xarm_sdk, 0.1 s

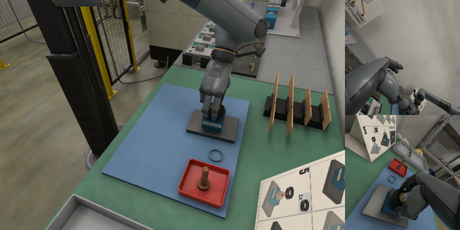R 513 -375 950, 1 0 -100, -41 -91 -1, 49, tips 16 14 124, 26 79 125, 6 79 125, -13 42 57. L 424 214 1154, 4 -99 16, -100 -4 0, 96, tips 17 13 122, 29 -106 124, 6 -107 125, -18 -107 121. Base. Camera 445 -858 1379, -9 72 -69, 99 10 -3
right.set_servo_cartesian([512.9, -374.9, 950.1, -179.7, -0.4, -24.3])
right.set_gripper_position(430)
right.move_thumb(15.7, 13.8, 123.6)
right.move_index(26.5, 79.1, 124.6)
right.move_middle(5.6, 78.7, 124.6)
right.move_ring(-13.5, 42.0, 57.4)
left.set_servo_cartesian([424.1, 214.3, 1154.2, 0.0, -80.5, 92.3])
left.set_gripper_position(850)
left.move_thumb(16.8, 12.6, 122.0)
left.move_index(29.1, -105.9, 123.5)
left.move_middle(5.6, -106.9, 124.6)
left.move_ring(-18.0, -107.0, 121.0)
base.move(0.0, 0.0, 0.0)

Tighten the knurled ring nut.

right.set_servo_cartesian([512.0, -374.0, 949.9, -179.7, -0.4, -49.8])
right.set_gripper_position(299)
right.move_thumb(18.7, 44.2, 116.5)
right.move_index(25.6, 62.2, 121.7)
right.move_middle(5.6, 63.0, 120.6)
right.move_ring(-13.3, 41.3, 57.9)
left.set_servo_cartesian([423.6, 214.1, 1154.4, -0.3, -80.5, 92.6])
